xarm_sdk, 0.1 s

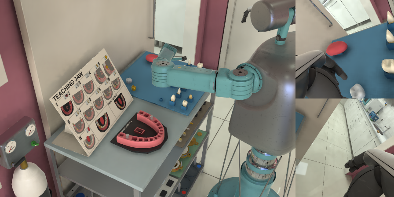R 400 -330 272, 0 0 -100, 98 -20 0, 96, tips 15 -12 123, 21 106 124, 4 106 125. L 605 101 55, 0 0 -100, -90 43 0, 28, tips 15 -17 124, 15 -77 125, 6 -44 75. Base. Camera -495 1203 1133, 58 -52 -63, -67 -75 1
right.set_servo_cartesian([400.3, -329.7, 271.7, -180.0, 0.0, 78.6])
right.set_gripper_position(850)
right.move_thumb(15.0, -12.0, 123.1)
right.move_index(21.2, 105.6, 124.3)
right.move_middle(4.1, 106.3, 125.3)
left.set_servo_cartesian([604.7, 101.4, 55.5, 180.0, -0.3, -115.2])
left.set_gripper_position(250)
left.move_thumb(15.0, -16.9, 124.2)
left.move_index(15.5, -76.8, 125.4)
left.move_middle(6.3, -43.5, 74.8)
base.move(0.0, 0.0, 0.0)

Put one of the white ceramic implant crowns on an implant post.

right.set_servo_cartesian([400.2, -329.7, 271.7, -180.0, 0.0, 78.6])
left.set_servo_cartesian([605.5, 102.3, 38.4, 179.9, -0.3, -115.8])
left.set_gripper_position(183)
left.move_thumb(15.0, -21.8, 124.2)
left.move_index(15.4, -71.9, 125.4)
left.move_middle(5.9, -43.1, 74.2)
